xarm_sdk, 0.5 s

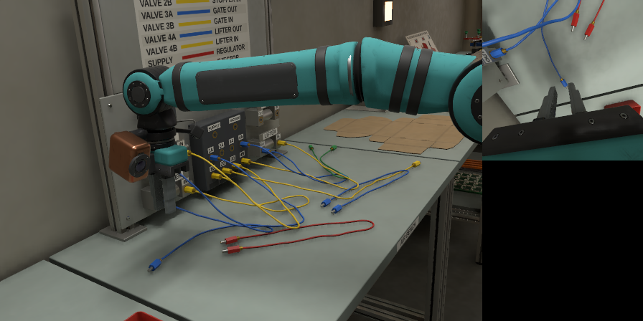R 596 575 121, -2 3 -100, -87 -49 0, 23. Camera -236 702 472, 90 -31 -31, -35 -93 -7
arm.set_servo_cartesian([596.5, 574.8, 121.3, -179.9, 2.1, -60.5])
arm.set_gripper_position(178)

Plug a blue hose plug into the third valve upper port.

arm.set_servo_cartesian([580.8, 611.4, 53.1, -180.3, 2.6, -43.3])
